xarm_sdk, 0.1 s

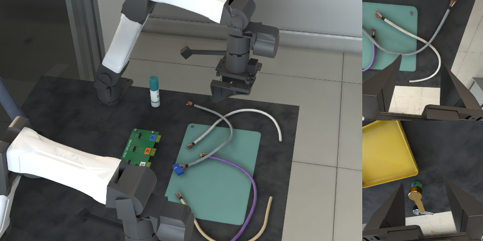R 394 -296 121, 3 -5 -100, 1 100 -5, 75. L 396 296 116, -1 0 -100, 0 100 0, 75. Camera 762 -874 1116, -28 69 -67, 94 35 -4
right.set_servo_cartesian([394.0, -295.9, 120.8, -176.9, 1.6, 179.7])
right.set_gripper_position(850)
left.set_servo_cartesian([396.4, 296.2, 115.9, -179.9, -0.8, 179.8])
left.set_gripper_position(850)

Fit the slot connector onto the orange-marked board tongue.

left.set_servo_cartesian([395.0, 290.4, 114.7, -180.2, -0.7, 181.6])
left.set_gripper_position(805)
